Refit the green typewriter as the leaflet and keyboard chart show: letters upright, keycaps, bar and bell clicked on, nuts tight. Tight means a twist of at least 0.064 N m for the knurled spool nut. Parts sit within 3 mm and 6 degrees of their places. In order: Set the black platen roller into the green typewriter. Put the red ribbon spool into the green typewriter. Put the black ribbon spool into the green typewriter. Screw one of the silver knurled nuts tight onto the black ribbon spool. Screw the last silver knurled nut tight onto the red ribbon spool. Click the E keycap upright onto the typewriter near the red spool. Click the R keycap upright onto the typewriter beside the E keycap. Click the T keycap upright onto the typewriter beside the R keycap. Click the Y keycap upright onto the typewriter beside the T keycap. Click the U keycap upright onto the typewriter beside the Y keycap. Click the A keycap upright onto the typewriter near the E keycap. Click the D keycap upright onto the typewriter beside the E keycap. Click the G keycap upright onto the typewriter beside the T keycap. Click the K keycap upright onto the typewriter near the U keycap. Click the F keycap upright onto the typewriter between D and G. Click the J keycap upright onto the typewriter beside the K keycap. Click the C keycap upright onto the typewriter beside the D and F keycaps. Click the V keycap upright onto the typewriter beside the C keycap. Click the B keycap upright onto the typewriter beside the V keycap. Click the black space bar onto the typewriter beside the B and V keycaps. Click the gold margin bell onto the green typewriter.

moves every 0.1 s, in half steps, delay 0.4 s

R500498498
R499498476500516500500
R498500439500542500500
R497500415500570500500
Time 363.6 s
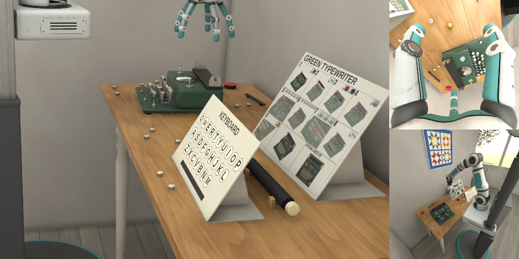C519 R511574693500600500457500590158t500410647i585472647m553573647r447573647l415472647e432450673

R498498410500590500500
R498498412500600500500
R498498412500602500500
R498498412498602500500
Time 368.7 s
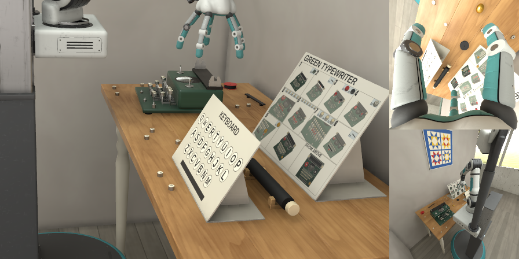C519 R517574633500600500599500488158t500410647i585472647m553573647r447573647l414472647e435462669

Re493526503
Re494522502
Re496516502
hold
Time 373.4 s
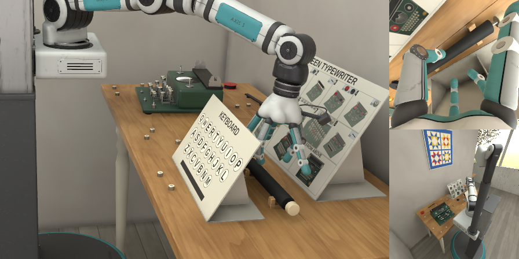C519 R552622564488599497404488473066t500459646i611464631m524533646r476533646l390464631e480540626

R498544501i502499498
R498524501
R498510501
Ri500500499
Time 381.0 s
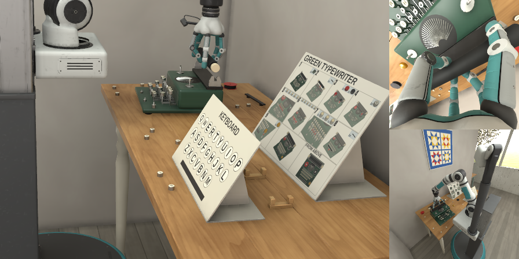C519 R518606743500600500598500519026t500478645i589471645m512517645r488516645l410471645e447483700

R504524490
R500520496
R497518499t500523486m495482491r505482490
R499518498
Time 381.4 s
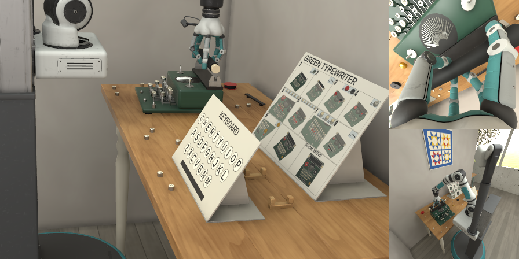C519 R518608742500600500598500519026t500478645i589471645m512517645r488516645l410471645e447483700

R498518496
R498514496
R497512497
R497506497
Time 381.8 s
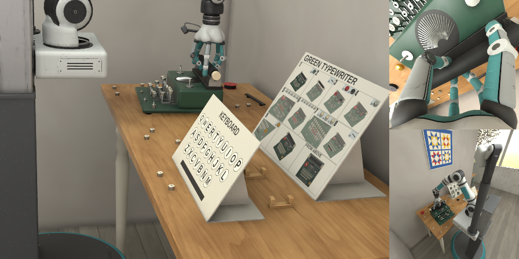C519 R519613742500600499598500520026t500478645i589471645m512517645r488516645l410471645e450485702

hold
hold
hold
R495498498
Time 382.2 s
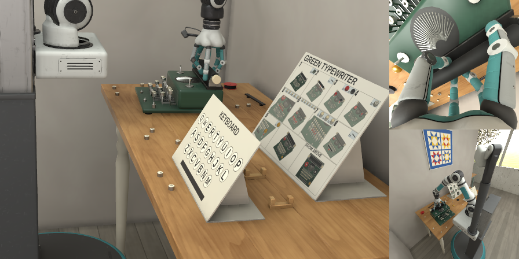C519 R519616742500600500598500520026t500478645i589471645m512517645r488517645l410471645e452486703

R496496500
hold
R496498500
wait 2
R495500498500502500500t500512494m497491496r503490496
Rt500501500m500499500r500499500
Rt500499500m501500500r499500500
R497498497501498502500m501500500
Rt500499499m501500499r499499499
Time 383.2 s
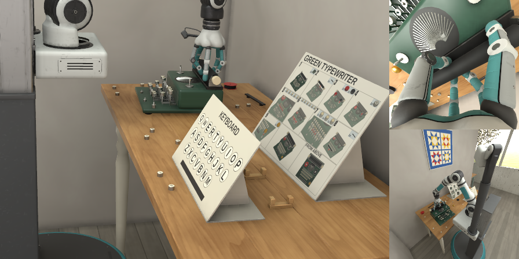C519 R519616742500600500598500520026t500478644i589471645m512517645r488517645l410471645e452486703

R497498497500498500500t500499500r499500499
Rt500495500i502500499m504503499r497503499l498500499
Rt500490501i512496493m509509500r492509500l489497494
Rt500488501i516495491m511512500r490512500l484495491
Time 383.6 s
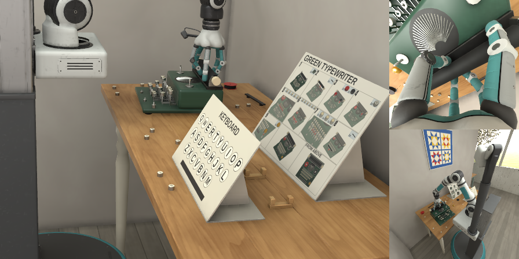C519 R519617742500600500598500520030t500477645i589471645m512519646r487519646l410471645e452486703

R499498498t500492501i515495490m508509501r493509501l486495491
Rt500497501i512496491m502503501r498503501l488496491
R499482498t500497501i505498496m501502501r499502501l492497493
R499454498t500493501i507498493m503504501r497504501l494498495
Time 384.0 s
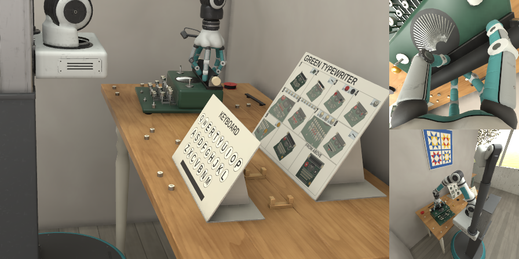C519 R518617742500600500598500521036t500473645i590471644m514521645r485521645l410471644e452486703

R509436520500498500500t500490500i504499496m505507500r495507500l496499497
R523432555500496500500t500489500i503499497m506509500r494509500
R539452588500494500500t500492500m505507500r495508500
R547480606500492500500t500495500
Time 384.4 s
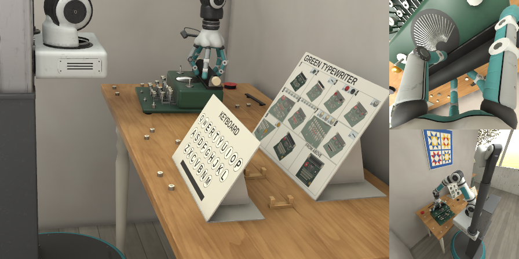C519 R518615742500600500598500521059t500463646i608465634m522531646r478530646l391465633e452486703

R549504612500490500500
R550516614502490499500r499501500
R547528611502490499500
R546538609502490499500
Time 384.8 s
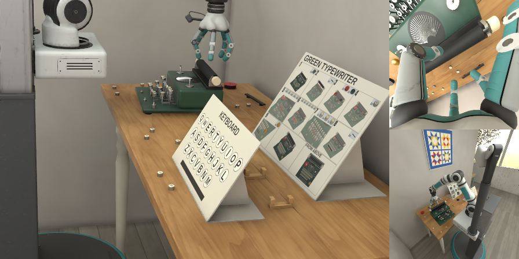C519 R523603753500600500597500523080t500451647i612464629m528539646r472539647l388464630e451486705

R544556599502490499500
R539576588502490499500
R529588568504490498500
R519592544504492498500
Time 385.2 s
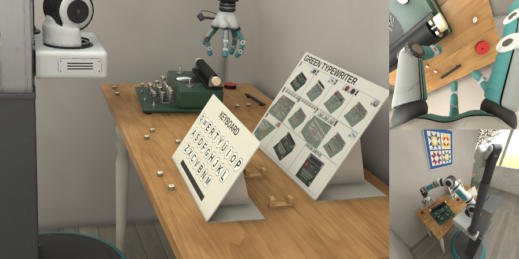C519 R534606778500600499595501530085t500449647i612464629m529541647r470541647l388464630e462501720

R511580521
R504564509
R501538502
hold
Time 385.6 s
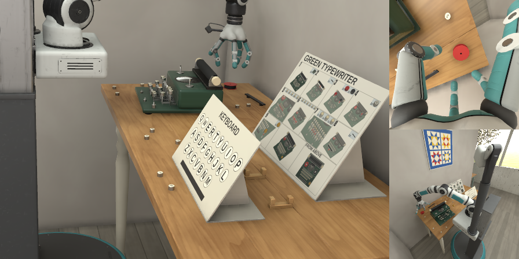C519 R543622797499600499593501537085t500449647i612464629m529541647r470541647l388464630e471525733

hold
R498500496
R498516496t500504500m498497500r502497500
R498530496t500507500m496494500r504494500
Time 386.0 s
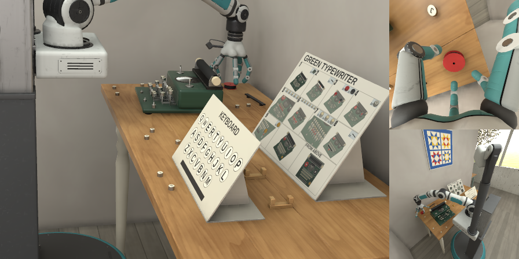C519 R544636801500600500592501539085t500449647i612464629m529541647r470541647l388464630e474536736

R497528499t500510500m494492500r506491500
R497514499t500511500m493491500r507490500
Rt500511500m493490500r507490500
Rt500508500m495493500
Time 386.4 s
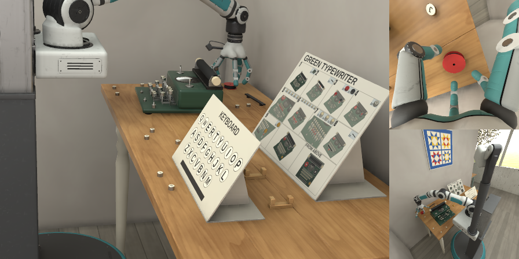C519 R544638801500600500592500539084t500450647i612464629m529540647r471541647l388464630e474537736

R498502496500498500500t500504499i499500501m498497499r502497499
Rt500508497i495502504m496494498r505494498l502501502
Rt500512495i494502505m494491496r506491496l506502505
Rt500511496i494502505r506492497l508502507
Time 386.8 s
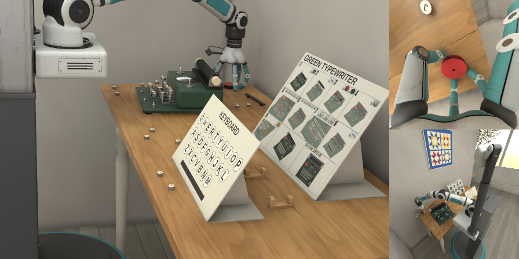C519 R544642801500600500592500539060t500463647i612464629m522531647r477531647l388464630e475539737

Ri494502505
Ri494502505l506502505
R497494497t500509497i494502504l505502504
R497472497i494502504
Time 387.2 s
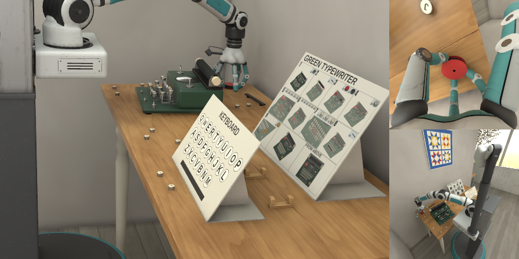C519 R544642801500600500592500540049t500468646i609465633m519527646r481526646l390465632e475539737

R496442495i493502504
R489408489i493502504l501500501
R479388481500498500500i493502504m494493497
R463384468i493502503
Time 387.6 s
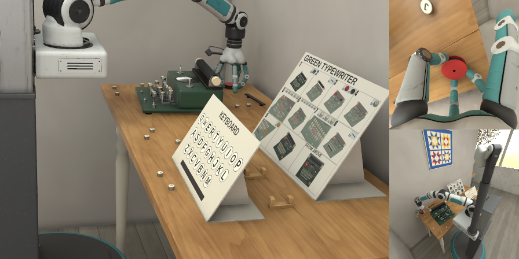C519 R544642801500600500592500540048t500469646i602467638m519526646r481526646l398467638e475539737

R446394455498496501500
R428414441
R414438430500496500500
R406460420
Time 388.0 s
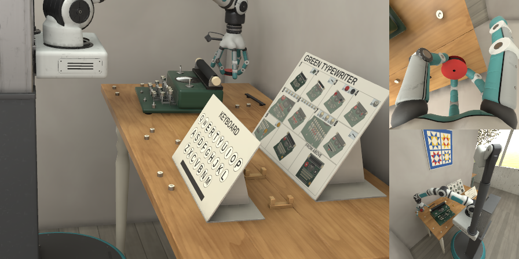C519 R542625799500600500592499540048t500468646i594469643m519526646r481526646l400468640e471526734

R402478417499496503500
R400492416
R400502418499496503500
R410512425
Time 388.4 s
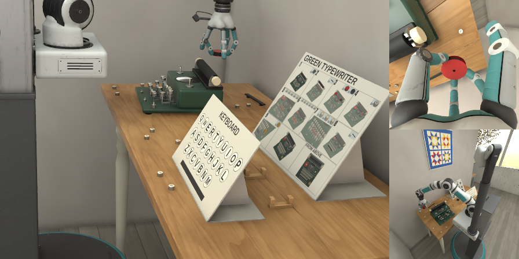C519 R528606788501600500591499542048t500468646i589471645m519526646r481526646l400467640e459501723

R425524436
R451534460
R474538480
R492524490
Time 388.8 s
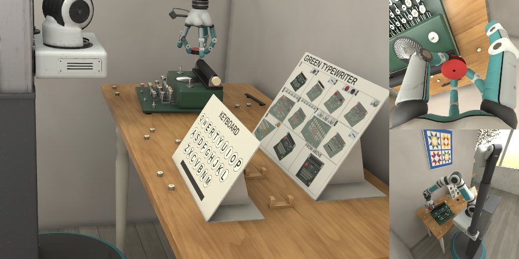C519 R506604770501600501589499545048t500468646i589471645m519526646r481526646l400467640e444485710

R498508494
hold
hold
R497500499
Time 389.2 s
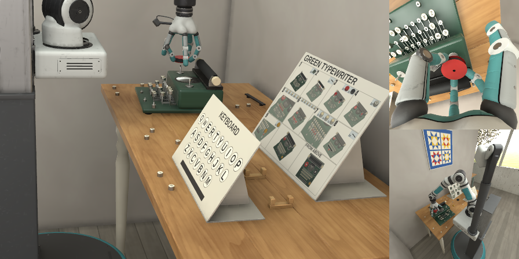C519 R495611761500600500589500545048t500468646i589471645m519526646r481526646l400467640e440482706

R498502501
R500506500
R499508498
R498514496
R498518496
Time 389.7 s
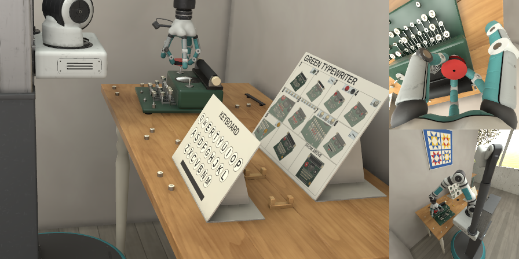C519 R495612761500600500589500545048t500468646i589471645m519526646r481526646l400467640e440482707

R499522498
R499520498
R499514498
R499508498
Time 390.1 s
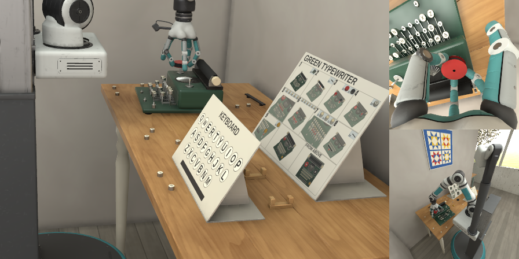C519 R495615761500600500589500545048t500468646i589471645m519526646r481526646l400467640e441483708

hold
hold
Rt500507497m497494498r504495498
Rt500502499m499498499r501498499
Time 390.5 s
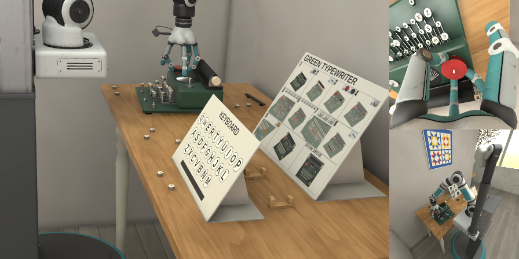C519 R495619761500600500589500545048t500468646i589471645m519526646r481526646l400467640e443485710

Rt500499500m500501500r500501500
Rm500501500
R497500497500498500500t500499500m500501500r499501500
Rt500499500m501501500
R499498498500498500500t500496500i503499499m502502500r498503500l498499499
Rt500494500i510497495m504505500r496505500l495498496
Rt500494500i513496493l494498495
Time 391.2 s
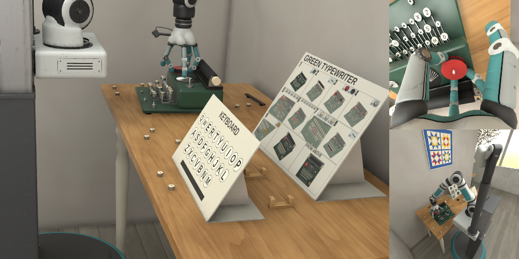C519 R495620761500600500589500545051t500467646i589471645m520528646r481527646l400467640e443485710

Ri513496492r497504501l495499496
Ri512496492m501501501l489497491
R499494498i510497492r497504501
R499480498i508498494l492497493
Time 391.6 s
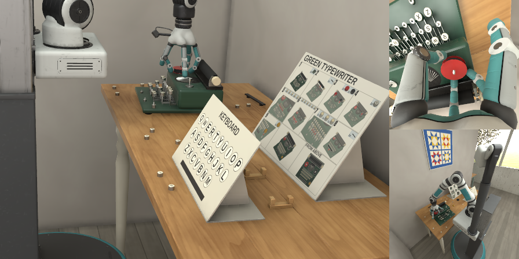C519 R495620761500600500589500546059t500462646i595469642m522531646r478530646l398467639e444485710

R499462498i504499496l496499496
R498448496i503499498
R498442496i504499496r501500500
R499450498i503499497r501499500l497499497
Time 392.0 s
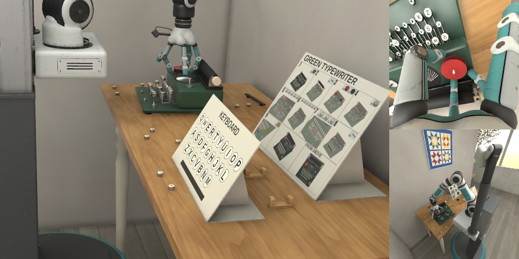C519 R495619761500600500589500546065t500460646i609465633m524533647r476532646l390464632e443485710

R499462498
R499478498
hold
hold
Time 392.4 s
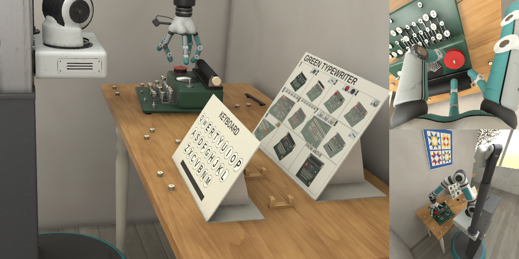C519 R495608761500600500589500546066t500460646i612464630m524533647r475534647l390465632e439481706

hold
B496499500
B484495500
B469490500
B459487499
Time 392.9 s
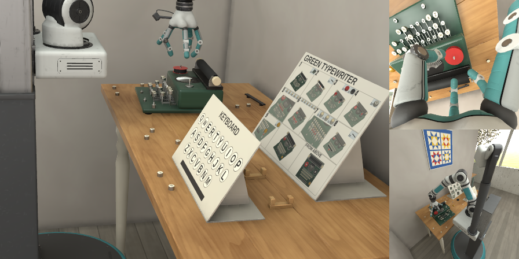C519 R495605761500600500589500546065t500460646i613464629m524533647r476533647l389464631e437480704

B458486499
B467489500
R504504500500500500500 B482494500
hold
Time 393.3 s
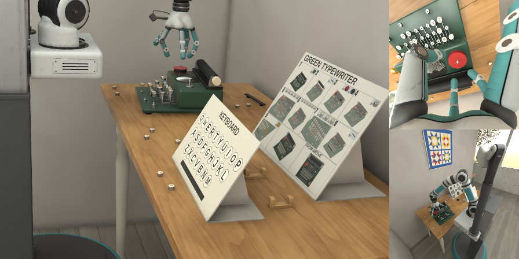C519 R490605758499600500589501546065t500460646i613464629m524533647r476533647l389464631e431480700

hold
hold
R498496496
hold
